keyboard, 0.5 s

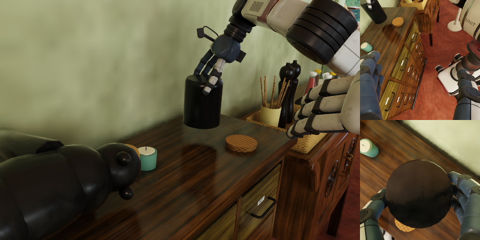R 82 252 981, -46 89 -2, -6 -1 100, 103, tips 0 -62 145, 23 54 147, 0 58 146, -23 55 147. L 225 160 385, 17 63 76, 89 23 -39, 126, tips 0 76 145, 23 -74 147, 0 -74 147, -23 -74 147. Camera 420, 1 35 94, 100 -4 0

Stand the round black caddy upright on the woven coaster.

R> d92 f6 s42 q4 x15
